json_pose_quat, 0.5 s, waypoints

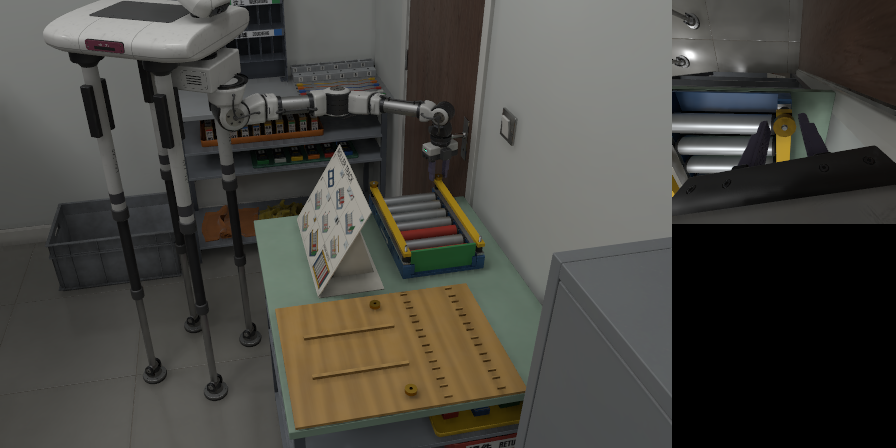R 891 205 107, 0 0 -100, 71 71 0, 40. Base. Camera 1231 -1741 1169, -29 79 -54, 94 33 -2
{"arm": {"position": [0.891, 0.205, 0.107], "rotation": [0.002, 0.383, 0.924, 0.000], "gripper": 0.040}, "base": [0.000, 0.000, 0.000]}

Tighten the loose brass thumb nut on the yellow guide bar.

{"arm": {"rotation": [0.003, 0.414, 0.910, 0.001], "gripper": 0.017}}
